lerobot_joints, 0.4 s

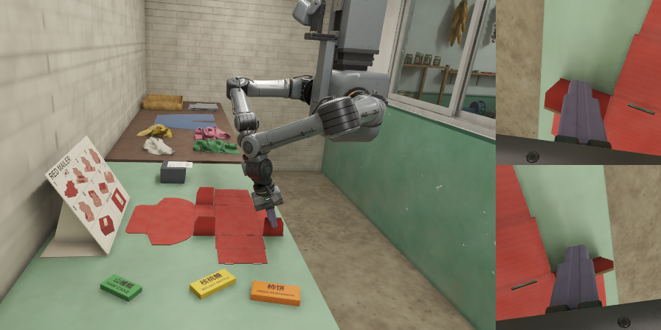R joints 89 15 -110 106 -66 12 98, 324 -18 68, -31 8 -95, -94 13 32, 0. L joints 98 47 -123 107 -73 13 49, 368 292 67, -32 1 -95, 94 -14 -32, 0. Torso joints 731. Base. Camera 777 1308 643, -27 -91 -32, -96 26 7
{"right_j1.pos": 89.2, "right_j2.pos": 15.2, "right_j3.pos": -109.9, "right_j4.pos": 105.9, "right_j5.pos": -66.4, "right_j6.pos": 12.1, "right_j7.pos": 98.1, "right_grip.pos": 0, "left_j1.pos": 98.4, "left_j2.pos": 47.3, "left_j3.pos": -123.3, "left_j4.pos": 107.4, "left_j5.pos": -73.3, "left_j6.pos": 13.1, "left_j7.pos": 48.8, "left_grip.pos": 0, "t1.pos": 731.4, "forward.pos": 0.0, "left.pos": 0.0, "turn_left.pos": 0.0}

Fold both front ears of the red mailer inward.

{"right_j1.pos": 86.8, "right_j2.pos": 9.3, "right_j3.pos": -111.4, "right_j4.pos": 106.8, "right_j5.pos": -60.3, "right_j6.pos": -4.5, "right_j7.pos": 103.6, "right_grip.pos": 0, "left_j1.pos": 91.7, "left_j2.pos": 52.3, "left_j3.pos": -118.3, "left_j4.pos": 116.5, "left_j5.pos": -62.6, "left_j6.pos": 0.0, "left_j7.pos": 53.6, "left_grip.pos": 0, "t1.pos": 735.4, "forward.pos": -0.1, "left.pos": -0.1, "turn_left.pos": 0.0}
